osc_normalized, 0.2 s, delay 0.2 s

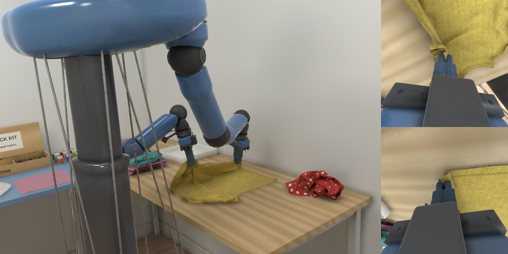R 650 -158 850, 17 18 -97, -45 -86 -24, 5. L 402 -39 906, 8 -17 -98, -93 -37 -1, 4. Base. Camera -900 -717 1368, 87 45 -20, 44 -89 -7

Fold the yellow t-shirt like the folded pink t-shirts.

[-0.016, -0.033, -0.022, 0.047, -0.023, 0.001, 0.86, -0.066, -0.109, -0.065, 0.041, 0.019, -0.157, 1.00, 0.000, 0.000, 0.000]
